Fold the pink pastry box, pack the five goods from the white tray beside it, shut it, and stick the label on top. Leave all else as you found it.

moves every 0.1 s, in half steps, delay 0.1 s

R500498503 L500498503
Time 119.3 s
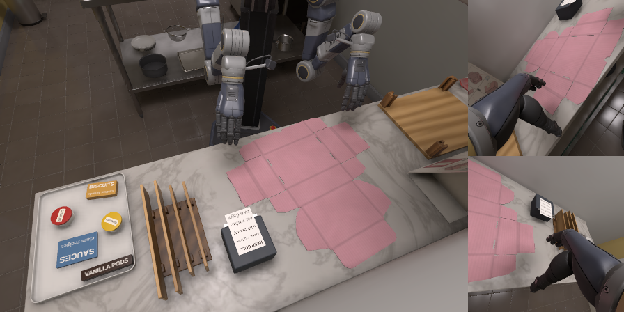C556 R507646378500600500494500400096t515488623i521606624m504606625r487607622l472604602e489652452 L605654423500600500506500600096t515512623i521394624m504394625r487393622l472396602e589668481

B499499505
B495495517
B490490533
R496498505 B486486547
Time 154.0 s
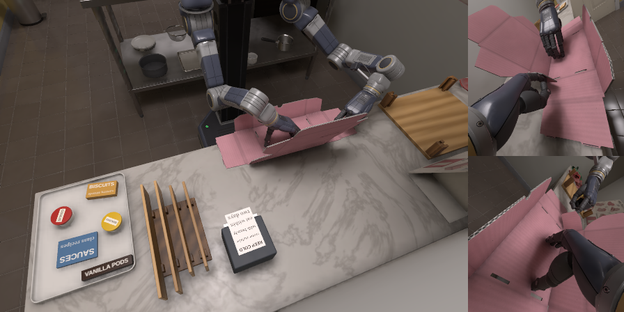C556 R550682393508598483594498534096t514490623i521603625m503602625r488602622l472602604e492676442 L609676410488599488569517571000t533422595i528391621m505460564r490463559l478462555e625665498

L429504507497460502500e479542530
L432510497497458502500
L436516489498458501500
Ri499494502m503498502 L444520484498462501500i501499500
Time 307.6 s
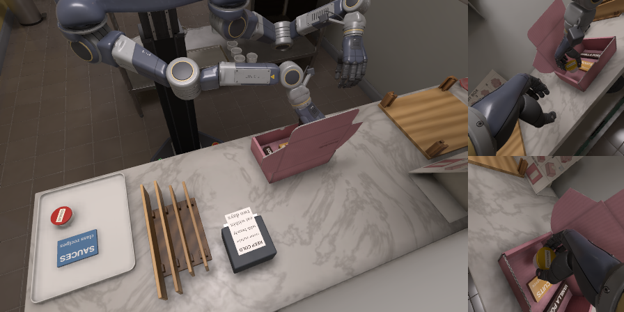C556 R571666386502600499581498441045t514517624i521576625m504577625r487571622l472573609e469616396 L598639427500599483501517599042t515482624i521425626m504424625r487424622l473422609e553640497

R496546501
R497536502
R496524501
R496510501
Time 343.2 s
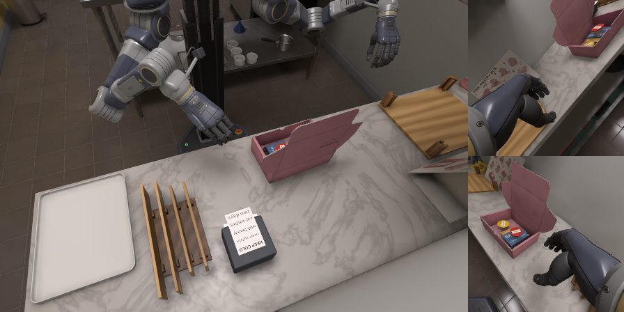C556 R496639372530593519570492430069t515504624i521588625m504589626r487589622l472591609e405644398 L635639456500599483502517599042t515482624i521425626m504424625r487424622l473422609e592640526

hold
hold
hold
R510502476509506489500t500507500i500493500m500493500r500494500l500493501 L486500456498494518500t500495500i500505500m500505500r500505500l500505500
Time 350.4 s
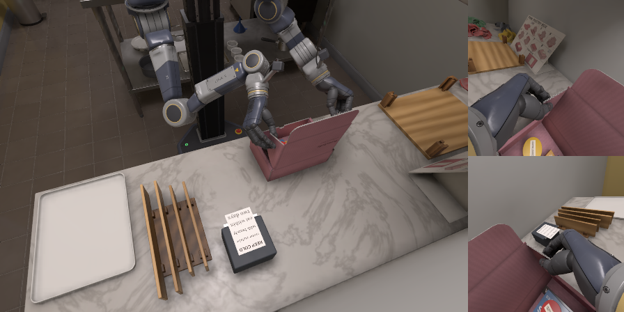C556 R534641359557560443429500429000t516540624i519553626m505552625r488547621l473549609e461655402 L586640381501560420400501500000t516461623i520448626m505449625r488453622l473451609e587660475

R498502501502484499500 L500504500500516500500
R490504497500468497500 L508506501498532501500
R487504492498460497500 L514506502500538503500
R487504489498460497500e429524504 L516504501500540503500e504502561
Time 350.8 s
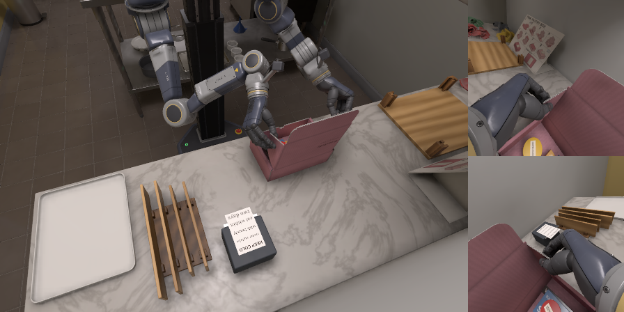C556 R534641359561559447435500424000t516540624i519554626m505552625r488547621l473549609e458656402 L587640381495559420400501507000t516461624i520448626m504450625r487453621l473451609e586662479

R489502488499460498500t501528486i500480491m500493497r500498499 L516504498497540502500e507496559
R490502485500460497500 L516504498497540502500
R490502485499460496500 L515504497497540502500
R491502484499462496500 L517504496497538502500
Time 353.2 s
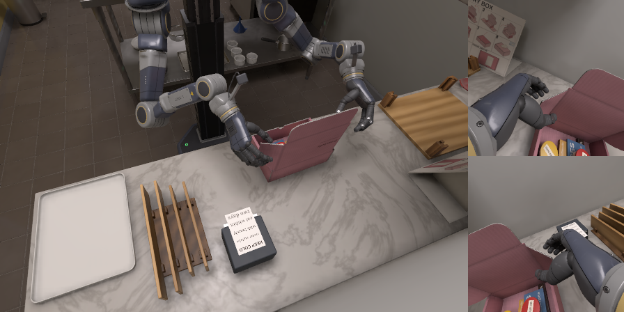C556 R530641354583555488486500401051t515514624i520580626m504579625r487580622l473582609e433663406 L594641380450555433420500560051t515486624i521420625m504420625r488420622l472419610e591657496

hold
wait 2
R497498502 L500498503
R486498508 L503498515e500498514
R472500513 L507498527
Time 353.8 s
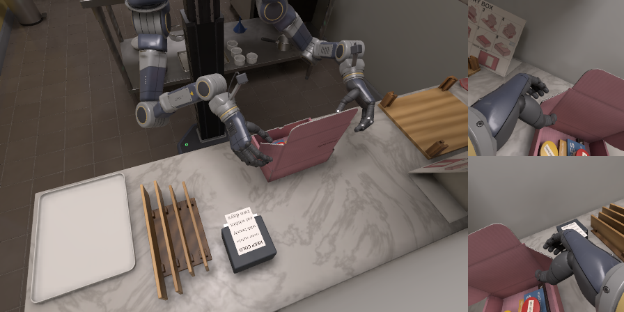C556 R530641354583555488486500401053t515513624i520580626m504580625r487580622l472583609e433663406 L594641381450555433420500560052t515487624i521420625m504420625r488419622l472417609e591657496

R464500516 L507498534
R467500512502496499500e476508515 L510500532500504500500
R468502493502484499500e463500507 L526502516500518500500
R470504472499470498500 L540506498500532500500
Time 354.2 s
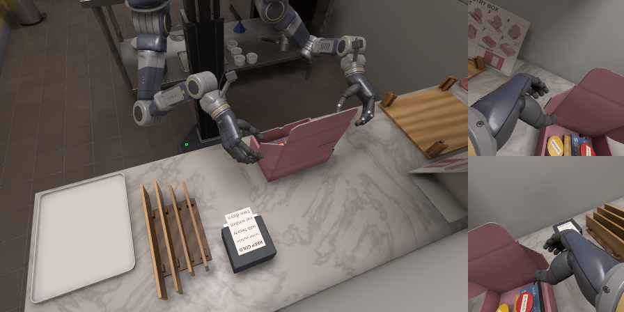C556 R523641356583555491489500401053t515513624i520580626m504580625r487580622l472583609e429666409 L597641387448555434421500562052t515487624i521420625m504420625r488419622l472417609e590658501

R473506455500460497500 L547506486498540501500
R480504451502456496500 L545504477498544504500
R497502451501454494500 L533502467496546505500
R512502452501452494500 L519502457495546503500
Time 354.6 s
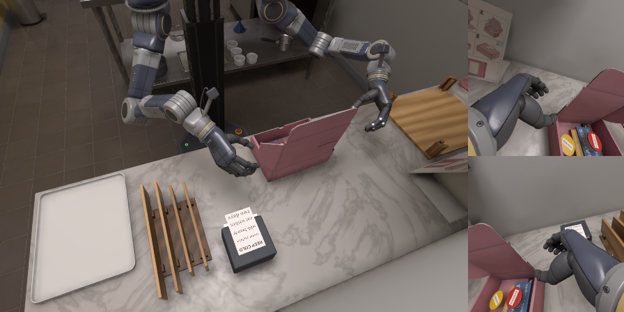C556 R519643348583553516518501402053t515513624i520580626m504581625r487580622l472583609e420662407 L606642384429553453444499583052t515486624i521420625m504420625r488419622l472417609e597650496

R525504455501452494500 L511504450497546502500
R528502460501456494500 L507502451497542502500
R520498476499474496500 L501500470498526501500
R507496495499492498500
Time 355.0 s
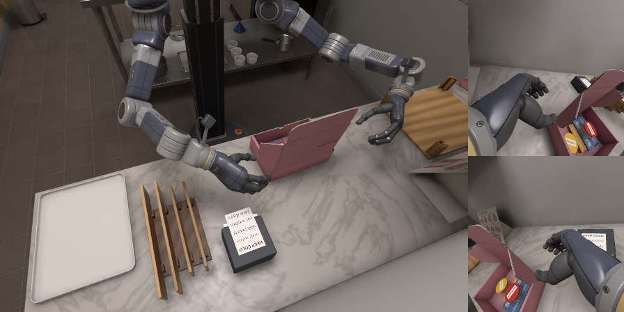C556 R524643339575550543550501413053t515513624i520580626m504581625r487580622l472583609e424651395 L608643374416550477474500597052t515486624i521420625m504420625r488419622l472417609e603640476

hold
hold
hold
hold
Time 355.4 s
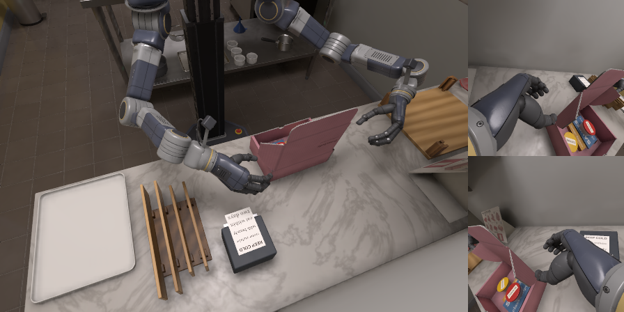C556 R524643339575550544551500414053t515513624i520580626m504581625r487580622l472583609e426650394 L608643374416550478475500597052t515486624i521420625m504420625r488419622l472417609e603638473

R499502498 L499502498
L499500498
R498500501
hold
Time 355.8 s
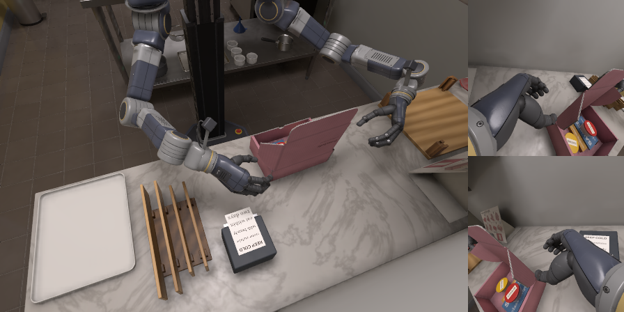C556 R524643339575550544551500414053t515513624i520580626m504581625r487580622l472583609e426650394 L608643374416550478475500597052t515486624i521420625m504420625r488419622l472417609e603638473

hold
hold
R510498510 L483498497
R521498519 L469498495e498506504
R525498524 L465500496
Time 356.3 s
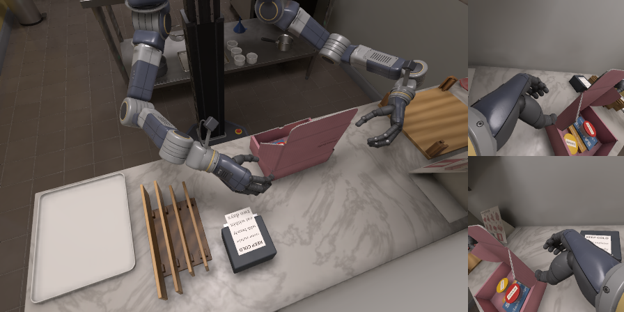C556 R526644340575550544551500414053t515513624i520580626m504581625r487580622l472583609e426650394 L606643373416550478475500597052t515486624i521420625m504420625r488419622l472417609e603639473

R522498524500502500500 L468498496498502501500
R514498527e498504504 L469498505
R508500531e492506506 L469498515500500500500
R506498533 L468498518
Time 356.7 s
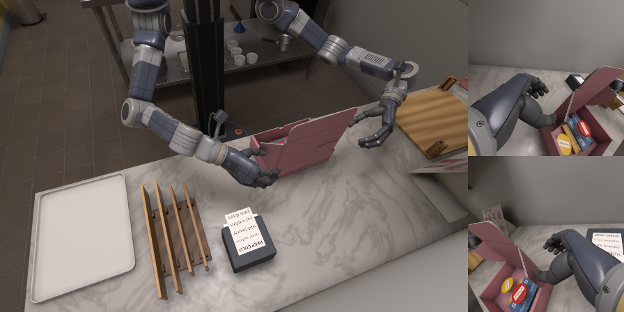C556 R530644345575550543550500413052t515513624i520580626m504581625r487580622l472583609e427651395 L599643373416550479476500597052t515486624i521420625m504420625r488419622l472417609e602641475

R512498533 L466498514
R517498530 L464498508
R521498526 L465500503t501501500
R523498523t502500500 L466498500
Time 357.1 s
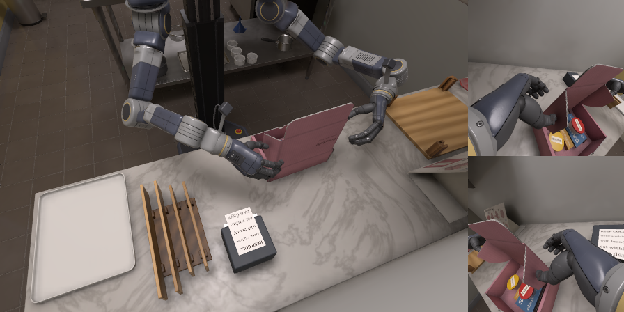C556 R533644351575550543550500413052t514513624i520580626m504581625r487580622l472583609e426653396 L593643375416550479475500597052t514486624i521420625m504420625r488419622l472417609e600645479

R525498521 L465498496t502501500
R527500517t503500500 L464498491e499502498
R530500515 L465498488
R530498511t503500500 L470498485t503500501
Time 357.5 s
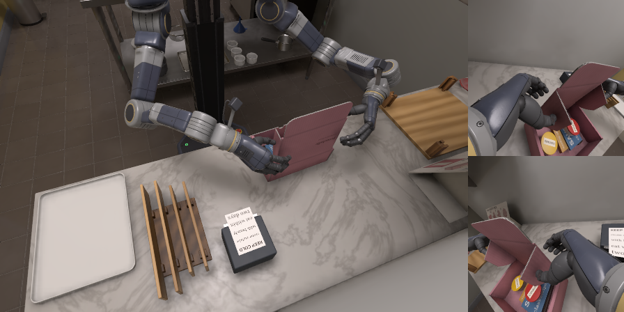C556 R539644355575550544550500414052t514513624i520580626m504581625r487580622l472583609e429653396 L586643374416550479476500597052t514487624i521420625m504420625r488419622l472417609e599647479

R529498506t503500501 L473498483
R518500502 L482500488t503499501
hold
Rt502501500 Lt502498500
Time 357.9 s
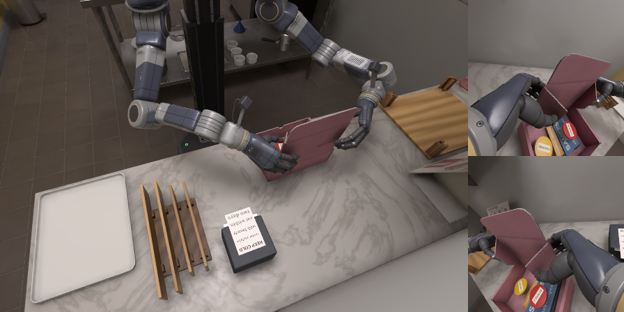C556 R545644356575550544550500414053t515512625i520580626m504581625r487580622l472583609e433652395 L582643371416550479476500597053t515488625i521420625m504420625r488419622l472417609e599647478

L497498502
Rt500500499i501495500m500496501r500496500l500497500 Lt500500499i500504500m500504500r500504500l500504500
R498500501t499500500i501488500m500488501r500488500l500489500 L497500500i500512500m500512500r500512500l500512500
R501502502i500488500m500488500r500488500l500489500 L496502498t499501500i500512500r500512500l500512500
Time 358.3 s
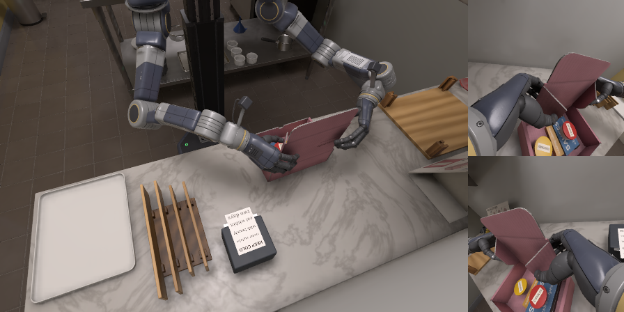C556 R544644356575550544550500413051t516512624i521578626m504579626r487578622l472581609e433652395 L582643371416550479476500597051t516488624i521422625m504422625r488421622l472419609e599647478

Ri500486499m500487499r500488500l500489500 Li500512500m500512500r500512500l500512500
R501502502i500486500m500487500r500487500l500489500 L494502499i500512500m500512500r500512500l500512500
Rt500504500i500497500m500499500r500494500l500493500 Li500511500m500512500r500511500l500511500
R501500502t500511499i500499499m500502499 L496500498500498500500t500490499i500501498m500498499r500502500l500502500
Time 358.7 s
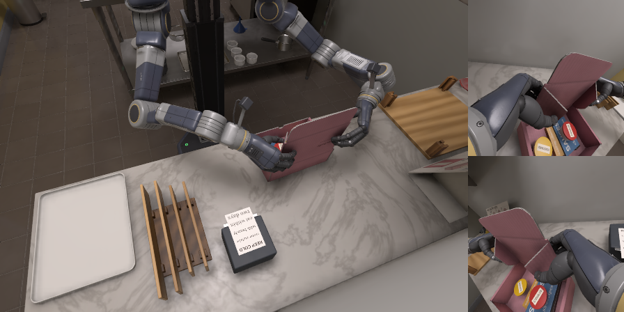C556 R545644356575550543550500413037t515510625i521562626m504562626r487562622l472566610e433652395 L581644370416550479476500597038t515490625i521437626m504438625r488438622l472436609e599647477

R503500500500502500500t501517498i499499498m500501499r500501500l500498500 Lt501488499i500497499m500494499
Ri500495498m500497499r500496500l500495500 L496500498t501482498i500503498m500499499r500502500l500502500
R500498500t501509499i500492498m500496500 L496498498500498500500t500488499i500508499m500504500
R500498500499502498500t500506500i500489498m500496500r500495500l500495500 Li500509498
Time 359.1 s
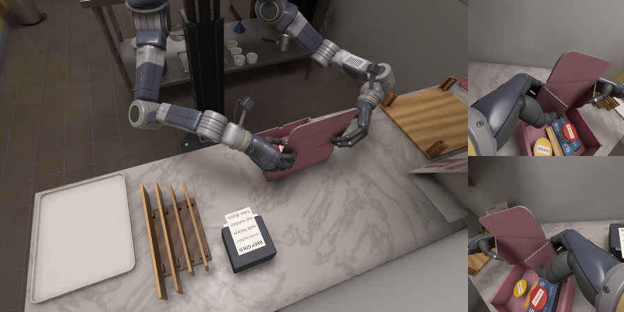C556 R546644355575550543549500413027t515521624i521563625m504563625r487561622l472563610e433653395 L581644370416550478475500597031t516482624i521436625m504435625r488439622l472437609e599648477

R501498502t500508499i499490498m500496500r500496499 L497498500t500493499i500509498m500504499r500504500l500503500
R501498502t500510498i499491498m500496499r500496500l500497500 L497498500t501491499i500509498m500504500r500504500l500503500
Rt501512498i499491498m500495499r500496500l501496500 L497498500499498498500t501489498m500504499l500503500
R500498500500502500500t501512498i500492498m500496499r500496500 L497498500t501488498i499507498m500504500r500503499l500503500
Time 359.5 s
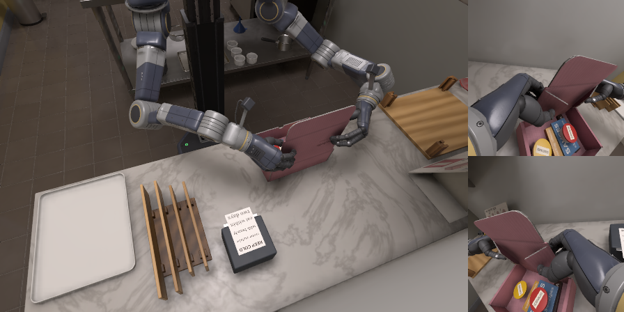C556 R546644355576550542548500413015t515526623i521555624m504558624r487555622l472557610e434653395 L581644369416550477474500597017t515475624i521445624m504442624r488445622l472443609e599648477

Ri500492498m500496500l500496500 L497498500500498500500t500489498i499508498m500504499r500503500l500504500
R500498503t500509498i500492498m501496500r500496500l500496500 L496498498r500503500
R501498502i499492498m501496500r500496500l500496500 Lt500492498i500508498m500504499r500504500l500504500
R501498502500502500500t500508498i499492498r500496500l500496499 L497498500i500507498r500504500l500503500
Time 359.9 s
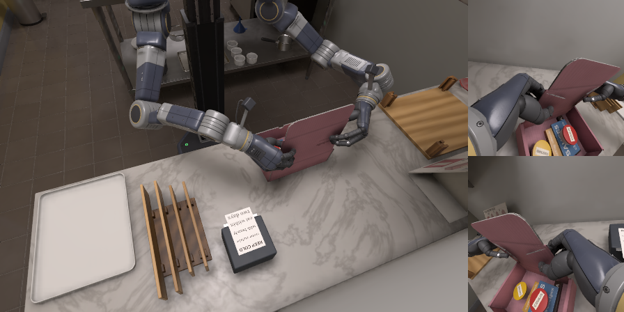C556 R547644355576550541548500412005t515532623i521551624m504553624r487551622l472552610e434653395 L581644369417550476473500596006t515469623i520449624m504447623r488449622l472447610e598648477

Rt501510497i499492497m500497499r501496498 Lm500503500l500503500
R500500503t501511497r501496498 Lt501491498i499507498r500503499
Rt501513496i500491497m500497499 Lt501489497m500502500r500503498
Rt501513497i500492498m500497500r501498499 Lt501488497r501503498
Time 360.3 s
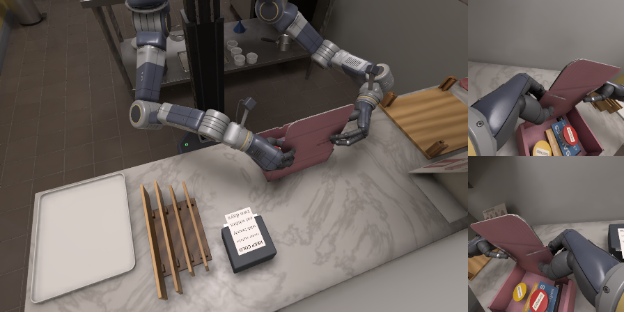C556 R547644355577550541547500412004t515531623i520549624m504550624r487549622l472549609e434653395 L581644368417550476473500596005t515470623i521451624m504450623r487451622l472450610e598648477

Rt501512497i500494498m500498500 Lt501489498m500502500r501502499
Rt501510498i500495498m500499500 L496498501t500496499i500502499m500501500r500501500
Rt501507499i500497499r500499499 Lt500501500i500499500m500499500r500499500l500499500
Rt500505499i500498499m499500500 Lt500502500i500497500m500497500r500497500l500497500
Rt500503499i499499499m500501500 L495498503t500503500i500496500m500495500r500496500l500496500
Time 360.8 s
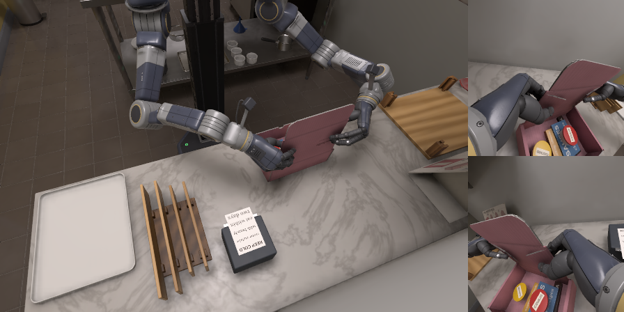C556 R547644354577550541547500412005t515530624i521549625m504550624r488549622l472549609e434653395 L581644368417550476473500596006t515471624i520450624m504450624r487451622l472450610e598648477

Rt500502499r500499500 L496498505500498500500t501504500i500495500m500495500r500495500l500495500
Rt500501500i500499500r500500499 L497498507t501511500i500481501m500485501r500485500l500480500
Rt500502500i500497500m500499500r500499500 L501498509t501521499i500478501m500475501r500473501l500476500
Rt500505499i500496499 L503500510t501521499m500478501r500478500l500479500
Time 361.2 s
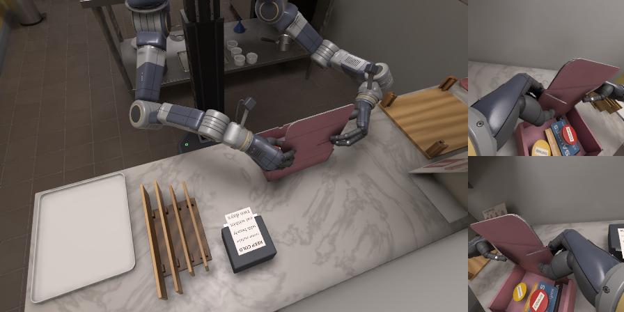C556 R547644355577550541547500412006t515530624i521550625m504551625r487549622l472549609e434653395 L580644369417550476472500596016t514476624i520445624m504445624r487447622l472445610e598648478

Rt501504499i500497499r500501500 L505498511t501517499i501487500m500486501l501487499
Rt501505499i500497499m500498500r500499500 L507498513t502509499r500494499l500493499
Rt501504499i500498499m500499500 L510498515t502503500
Rt500503500r500499500 L516498516t501499500
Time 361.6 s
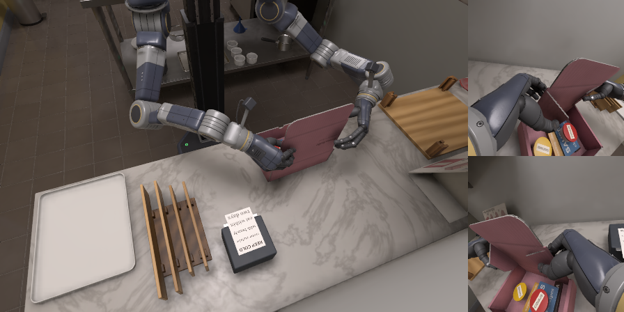C556 R547644355577550541547500412005t515529624i521549625m504550625r487549622l472549609e434653395 L582644371417550476472500596065t516500623i521421625m504420625r487422622l473419609e598649479

Ri500499500 L523498518t500496501
Rr500499500 L527498520t499493501e507492510
L532498521t499493501e507490510
L536498523t499494501e507488507
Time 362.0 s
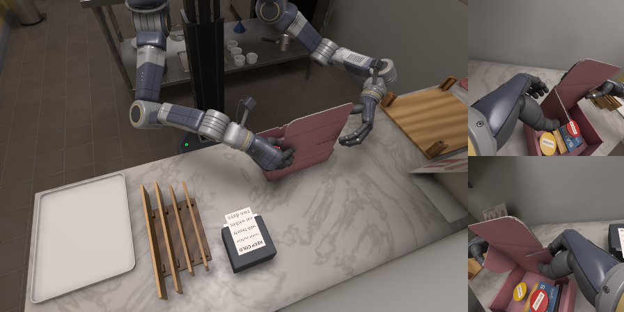C556 R547644355577550541547500412006t515528625i521548625m504549625r487549622l472549609e434653395 L586644374417550476472500596064t516499624i521420625m504420626r487419622l472417609e599648481

Rt501503499 L546492526501506494500t499494500
Rr500499499 L555480529501508487500t499493500
L553454526500504480500
L540428521499500474500t500497500
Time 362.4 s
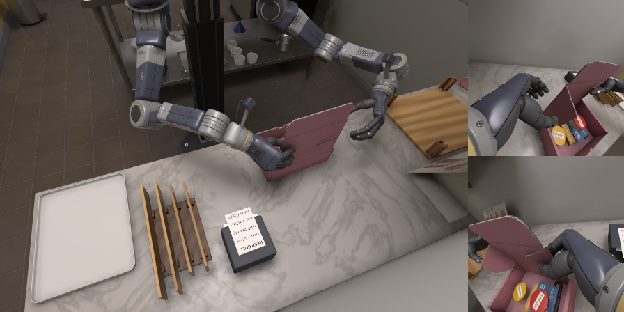C556 R547644355577550541547500412006t515528625i521549625m504549625r487548622l472549609e434652395 L597642380419554478475501597055t515490624i521420625m504420626r487419622l472417609e602644483

L514404510495492469500e530442511
L493388500491484467500e526442516
L482382496487482465500e523440511
L479386491487482465500e521434505
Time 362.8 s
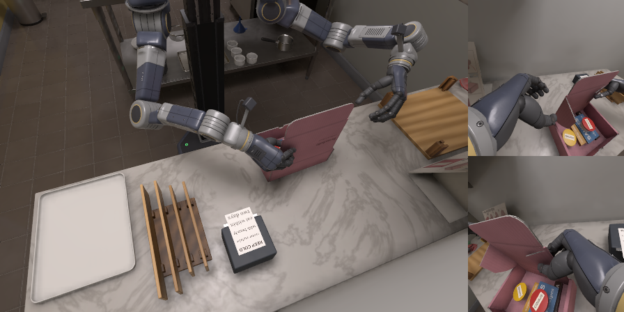C556 R547644355577550541547500412006t515528624i521549625m504549625r487548621l472549609e434653395 L603627382431567474472508596052t515487624i521420625m504420626r487419622l472417609e608632485

L465404478486482463500e517434496
L448426461485482459500
L432456446486484456500
L419478435487486458500
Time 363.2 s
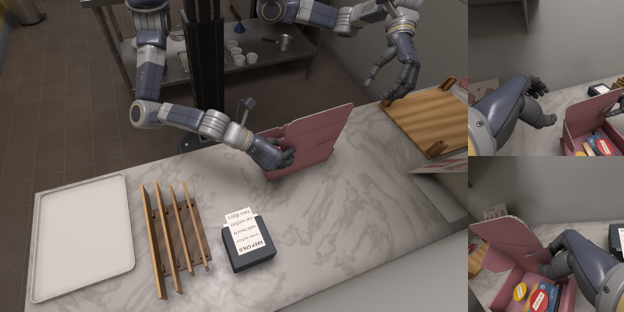C556 R547644355577550541547500412006t515528624i521549625m504549625r487548621l472549609e434652395 L597603376461581457463529588052t515487624i521420625m504420626r487419622l472417609e611617484

L416492430487486458500e495450435
L416498430488486459500e490448424
L419502438489488464500e482460420
L426506448490490468500e476470421
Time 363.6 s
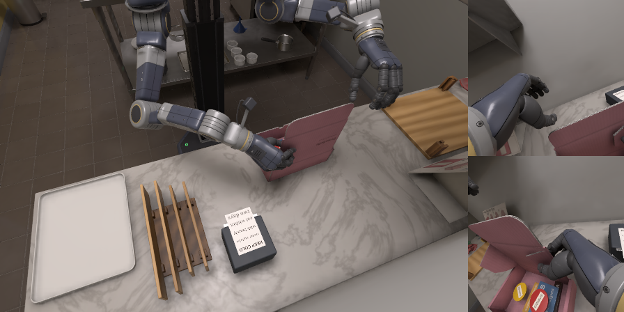C556 R547644355577550541547500412006t515528624i521549625m504549625r487548621l472549609e434653395 L580601361493584447467548581052t515487624i521420625m504420626r487419622l472417609e611606471

L439518463493492476500
L453522475494494485500
L473514490
L490504500
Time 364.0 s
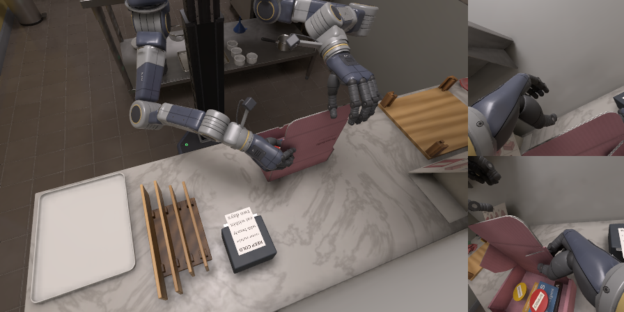C556 R547644355577550541547500412006t515528625i521549625m504549625r487548621l472549609e434653395 L568604351511581442472558576052t515487624i521420625m504420626r487419622l472417609e606603457

hold
hold
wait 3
L498498504
hold
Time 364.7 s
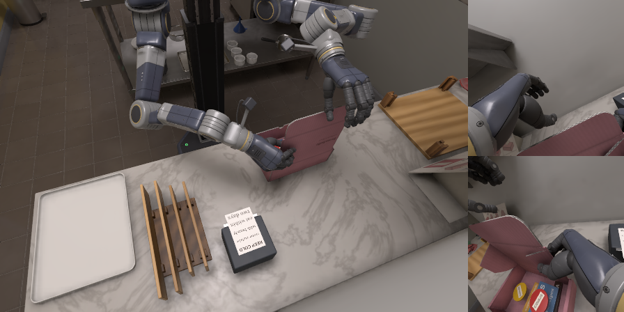C556 R547644355577550541547500412006t515528625i521549625m504549625r487548621l472549609e434653395 L566605351512581442472559576052t515487624i521420625m504420626r487419622l472417609e605603456

hold
L500498503
hold
L496502508499500498500
L490512520498500497500
L487514527495498493500
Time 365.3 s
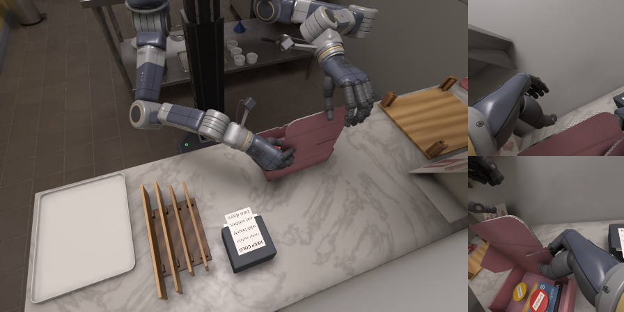C556 R547644355577550541547500412006t515528625i521549625m504549625r487548621l472549609e434653395 L566605352512580442472559576052t515487624i521420625m504420626r487419622l472417609e605603456

L485508530492494489500e505504507
L483506534488492487500e501502502
L481508536486492483500
L481512536483488480500t500504500
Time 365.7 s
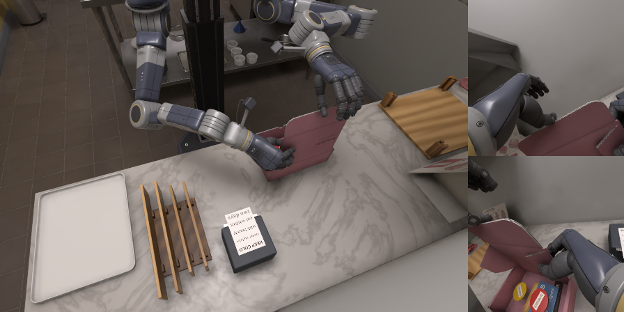C556 R547644355576550541547500412007t515527625i521548625m504549625r487548621l472549609e434653395 L564607358520575437474566571049t515484624i521420625m504420626r487419622l472417609e606605458

L480518537478486476500
Rt500505499e500498497 L478524535474484474500t500509501e486518473
Rt500513499i500506500m500507500r500510501l500509500e500498497 L480532534471482474500t501511501e482518464
Rt501516499r500511501l501508500 L484538529473482475500t502515501e478524462
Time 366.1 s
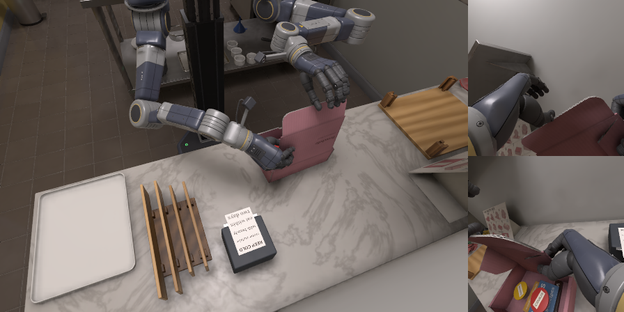C556 R547644355576550541547500412008t514526625i521547625m504549625r487548621l472549609e434652395 L560608366538559429480580556042t514477623i521420625m504420626r487419622l472417609e605607455

Rt501516499m500506501r501509500l500507500 L485544523476484480500t502519501e479530464
Rt501514498i500506500r501503500l500504500 L488544518478490484500t503518500e480528472
Ri499504500r500499500 L490544517482496488500t503513500e487528485
Rt501510497 L494534512488498494500e491522491
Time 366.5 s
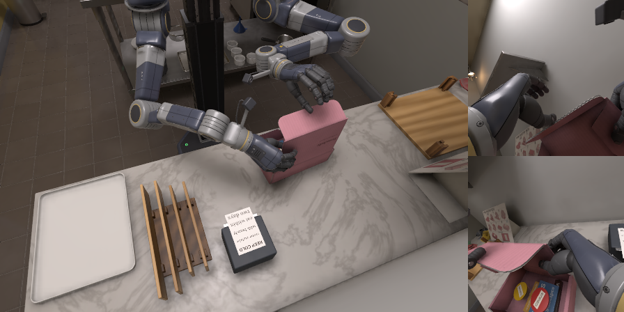C556 R547644355577550541547500412005t515536625i521556625m504557626r488558622l472557609e434652395 L558614371553538424488592538054t514488625i521420625m504420626r487419622l472417609e601612448

L496518505e497510495
Ri500499500r500499499 Lt502506500e498502497
Rt501509497i501498500m500498499 Lt502505500
Rr501498499 Lt502504500
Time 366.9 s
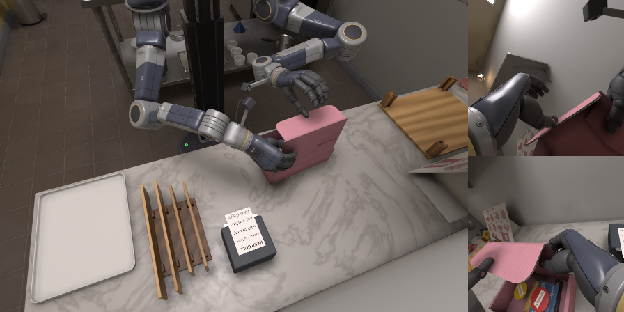C556 R547644355577550541547500412006t515537625i520558625m504558626r487558622l472559609e434652395 L557618373555532423491594533056t515491625i521420625m504420626r487419622l472417609e600615447

Rt501501497i500506500m500506499r500506499l500508500 Lt502507499i500497500m500497500r500497500l500497500
R500498500t501490498i500513500m500511499r500515500l500512501 L498502501
Rt501480498i499526499m500526499r501520499l500520501
R498496501t501476498i500518500m500518500r501513500l500513500 Lt501507500
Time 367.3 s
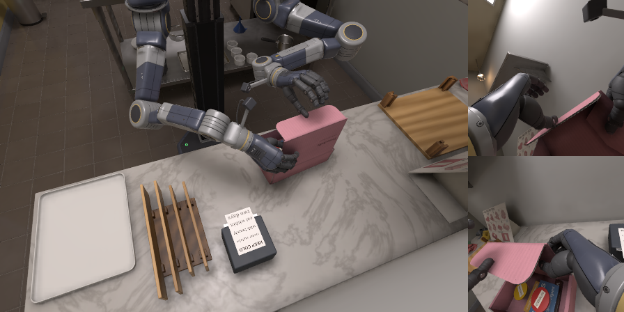C556 R547644355577550541547500412019t515532623i521566625m504565625r487568622l472568609e434652395 L557618373555533423490594533059t516491624i521417625m504417626r487417622l472415609e600615447

R496498505t501479498i500510500r500510500l500511499
Rt501485498i500501500 Lt501505500
R495500506t500492499 Lt501504500
R493500507t500497500r500501500 Lt501503500
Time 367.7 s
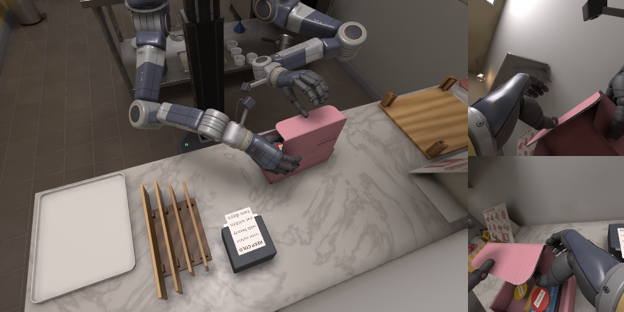C556 R546644355577550541547500412059t516507621i521581625m504581625r488581621l472582609e434653395 L557618373555533423490594533061t515493624i521417625m504417626r487416622l472414609e600615447

R489500505t500502501
R486498505t500504501 Lt501502500
R482498503t500506501
R480498500t500506501 Lt501501500
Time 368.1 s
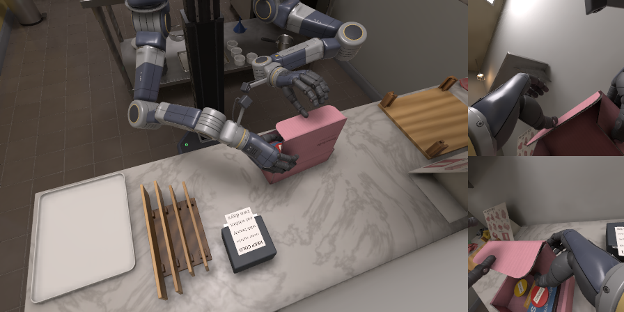C556 R544644356577550541547500412059t516507622i521580625m504581625r488581621l472582609e432654396 L557618373555533423490594533060t515492624i521417625m504417626r487416622l472414609e600615447

R474498499t500504502
R468500496e479502505
R463500492t499502501e476500505 L500508497507502507500t501502500
R460498492 L503522493523508518500
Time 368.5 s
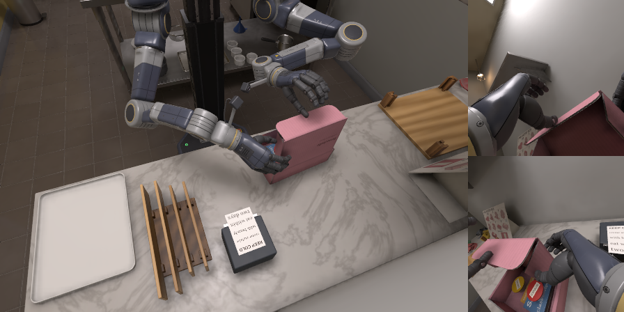C556 R539644355577550541547500412053t516512624i521580625m504581625r488581621l472582609e429655397 L557618373555533423490594533059t515491624i521417625m504417626r487416622l472414609e600615447

R453494489498496501500 L505528489531514527500
R447488484496492508500 L509522489532518531500e523498545
R437484484492490513500 L509516489532518534500e524494547
R430482491489490515500 L511512487529518533500t502506501e522492548
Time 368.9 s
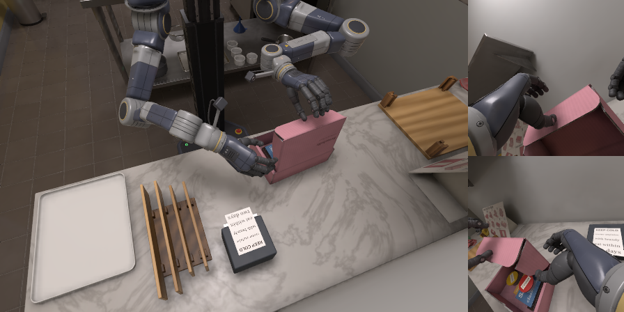C556 R527643352573554542550500413052t515513624i521580625m504581625r488581621l472582609e423654398 L558624371537559428477581555056t514487624i521417625m504417626r487416622l472414609e604615454

R427482511482488520500 L510510486529518533500e521492546
R424482535476486525500 L511510487529518533500t503507500e521488546
R424484549471488528500 L511510487529518533500e515482538
R425486554470488531500 L511510487532514534500
